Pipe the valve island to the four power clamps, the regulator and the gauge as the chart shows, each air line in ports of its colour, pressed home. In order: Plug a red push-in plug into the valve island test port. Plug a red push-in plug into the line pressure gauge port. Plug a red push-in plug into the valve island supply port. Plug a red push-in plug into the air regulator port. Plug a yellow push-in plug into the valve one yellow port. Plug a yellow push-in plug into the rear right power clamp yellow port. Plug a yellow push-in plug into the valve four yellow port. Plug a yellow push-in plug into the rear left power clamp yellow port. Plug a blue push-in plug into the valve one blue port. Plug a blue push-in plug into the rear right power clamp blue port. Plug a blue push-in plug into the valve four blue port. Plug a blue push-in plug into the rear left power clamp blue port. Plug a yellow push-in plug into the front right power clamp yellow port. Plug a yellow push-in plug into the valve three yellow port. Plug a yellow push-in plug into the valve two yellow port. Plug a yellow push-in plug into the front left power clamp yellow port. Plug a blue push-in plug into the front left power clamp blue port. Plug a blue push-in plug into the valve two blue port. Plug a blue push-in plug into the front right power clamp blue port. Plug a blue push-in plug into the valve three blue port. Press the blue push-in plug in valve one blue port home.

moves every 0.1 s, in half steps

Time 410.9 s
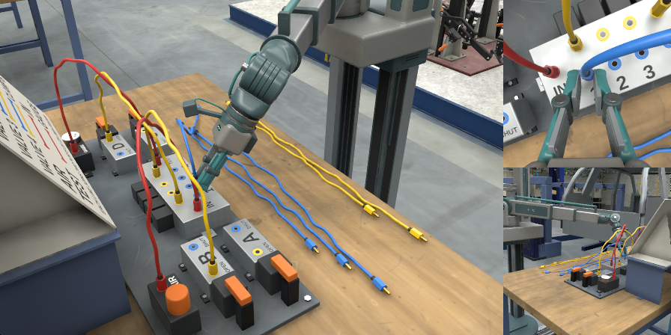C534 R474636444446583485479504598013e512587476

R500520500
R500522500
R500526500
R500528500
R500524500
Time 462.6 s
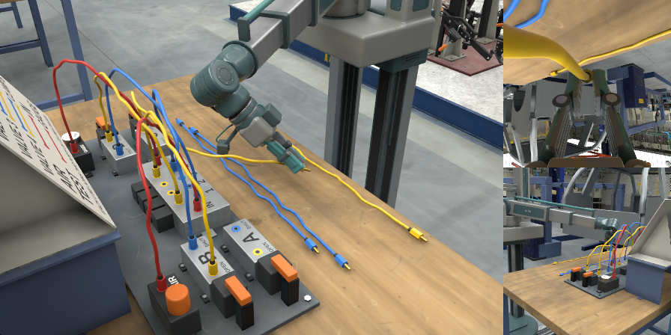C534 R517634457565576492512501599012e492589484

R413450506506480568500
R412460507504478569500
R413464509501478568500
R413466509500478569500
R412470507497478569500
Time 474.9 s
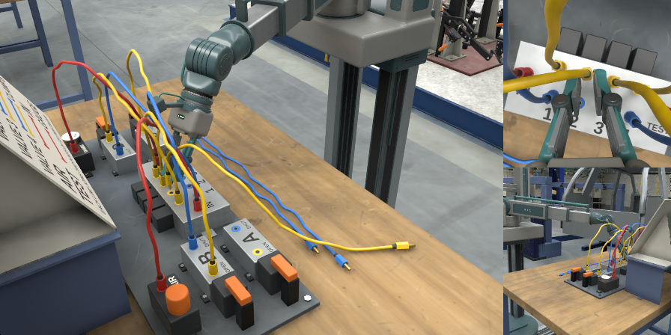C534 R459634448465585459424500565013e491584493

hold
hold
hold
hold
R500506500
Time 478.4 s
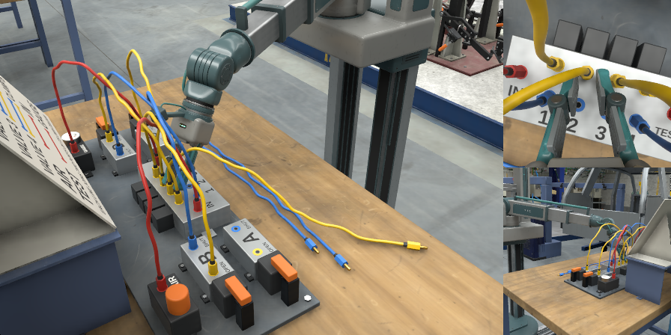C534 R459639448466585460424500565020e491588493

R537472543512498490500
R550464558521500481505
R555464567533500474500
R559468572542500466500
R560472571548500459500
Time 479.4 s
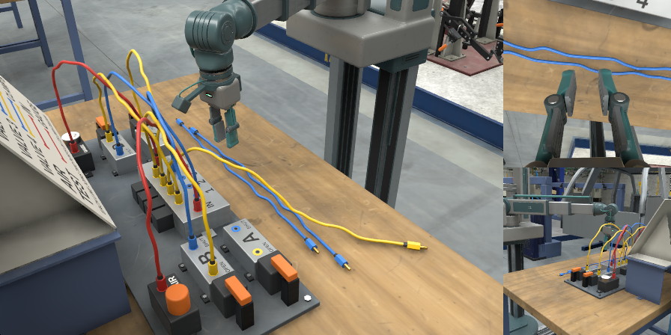C534 R486627469509599508429500571025e492571488

R633486430519546478500
R639488412515552483500
R640490404511554483500
R640494404509556485500
R640498404506556484500
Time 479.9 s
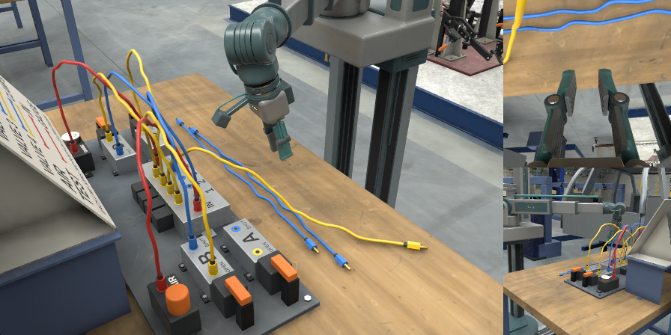C534 R514625452524596511459500591024e507570470

R640506404505558485500
R639516405504558483500
R639526405502558482500
R635538407501558483500
R634550408498556482500
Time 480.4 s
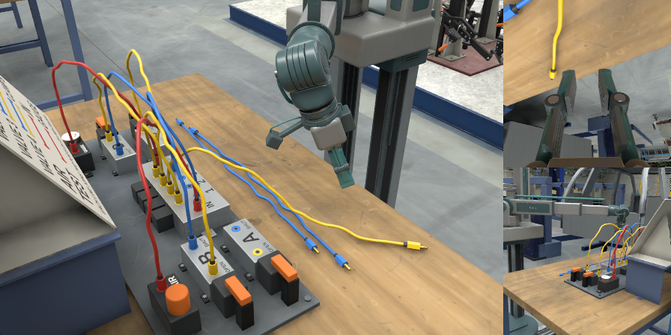C534 R542629433537593501498499600024e525575457

R626556415499552484500
R616558422498544487500
R588544440498532489500
R553528463
hold
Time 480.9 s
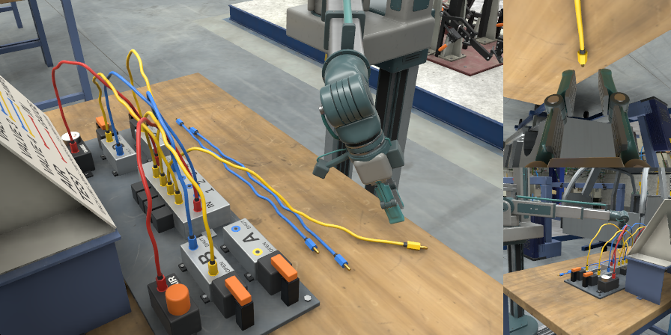C534 R561638420543590491522499598025e540585450

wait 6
R499502498
hold
hold
hold
R500502500499500498497
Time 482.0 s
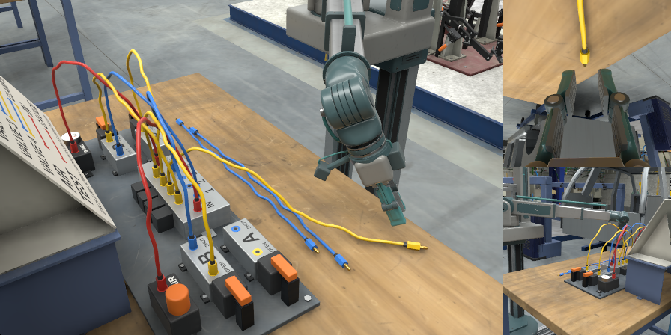C534 R561638420543590490523500597025e540586450

R506510498496502486500
R514522496493504471500
R520532494489504457500
R523540492486504449500
R527544490485506443500
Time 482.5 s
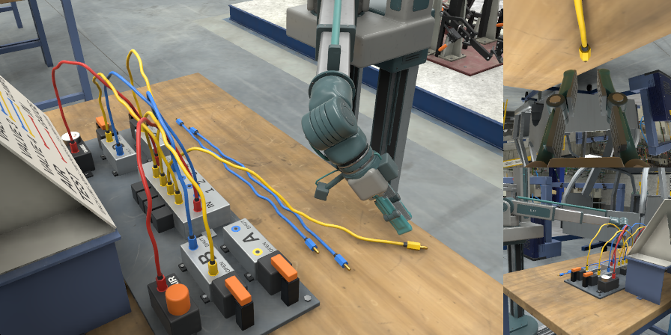C534 R565644419562576484525500597021e534595452

R528548489483506442500
R521548491486504449500
R511546495489504462500
R506536498493502478500
R502522499497502488478
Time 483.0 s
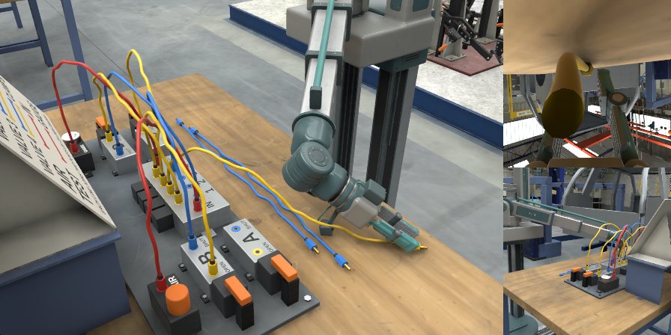C534 R568652417581555477527500596022e527615454

R500512500498500497500
hold
hold
R500500500
hold
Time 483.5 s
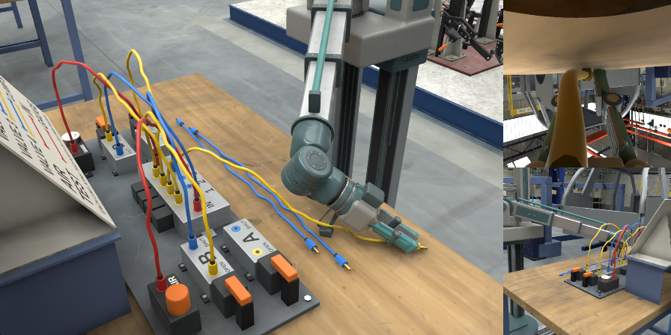C534 R568653417581553477527501596014e527617454

hold
hold
R492474498503500505500
R481444496504500514500
R464414492507496526500
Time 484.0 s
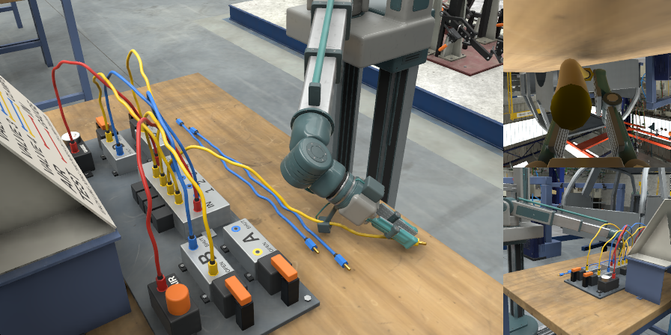C534 R566649417579557478527500596013e527613454

R450400492510492537500
R434406493511482543500
R426422496509470547500
R421442499508460545500
R423458502505454544500
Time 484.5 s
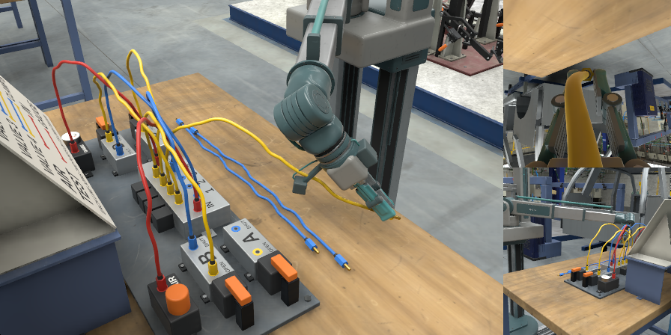C534 R553632416561579493510501599013e524588445

R422468505502452544500
R426474508500450543500
R424476509497450543500
R426478510494450542500
R426478510490450543500
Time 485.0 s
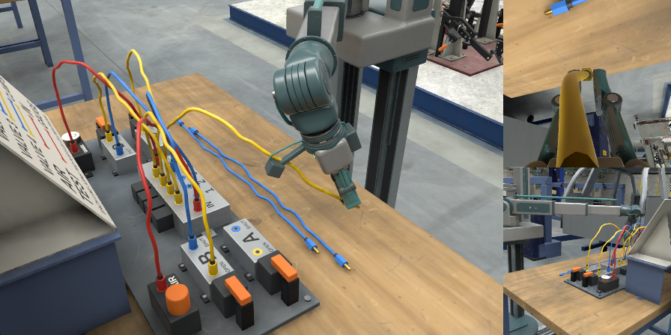C534 R537627418535594508476501597013e523575437

R426478510488450541500
R426478510486450540500
R424478511482450538500
R425482513479450537500
R426482510476450537500
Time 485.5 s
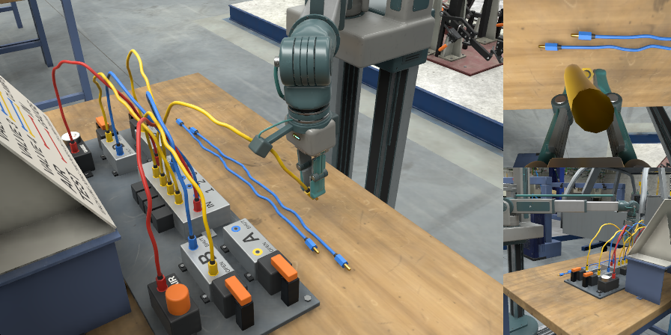C534 R522623420506600503443501582013e524567441

R427488502472452537500
R430498491469456537500
R433512474464460536500
R439524458459462536500
R446534442456466536500
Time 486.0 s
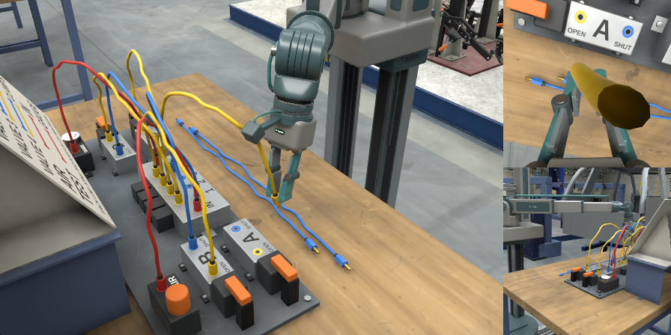C534 R508624416483596478421500562013e523569452

R452542433454470535500
R459550436461478528500
R468550447468484521500
R481540467
R492522484489496505500
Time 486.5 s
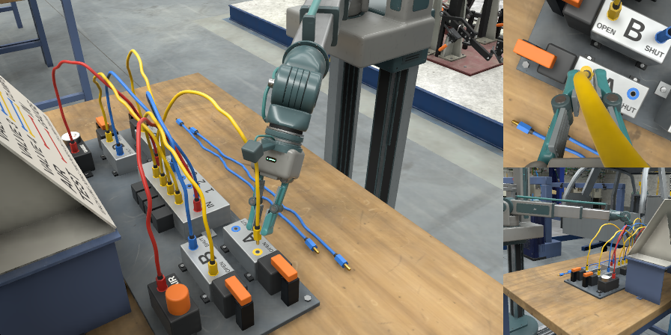C534 R501633405473585455414499551013e522583455

hold
hold
hold
hold
R501506497
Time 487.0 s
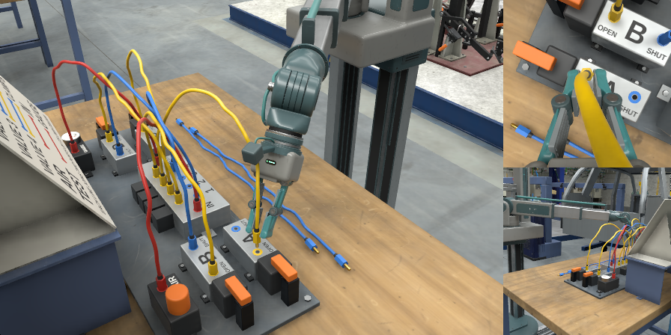C534 R501633405473584453414500550013e522584456

R501514494502500499500
R501518494
R501522497
R500522500
R500524500
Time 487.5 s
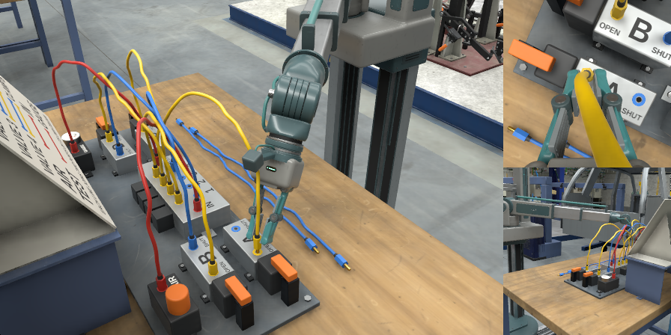C534 R501636404473584454414500550013e522586455

R500530500
R499532498
R499526498
R501522497
R501510497
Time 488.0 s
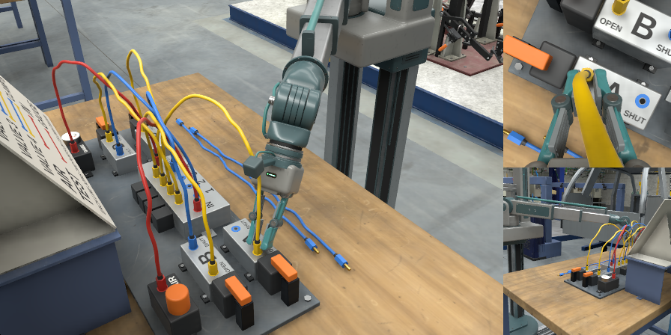C534 R501639405473584453414500550013e522590455

R501500497
R501498497
hold
hold
R499498498500500500510
R499498498500500500506
